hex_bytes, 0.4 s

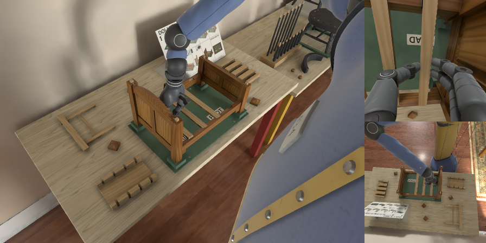R -34 819 705, -9 99 -8, -73 -13 -67, 20, tips 0 -22 176, 15 21 178, -15 21 178. Base. Camera 1694, 2 77 64, 100 -2 0

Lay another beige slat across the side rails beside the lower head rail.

7FB7F1865800800800F7A800800800800800800800800800800800800
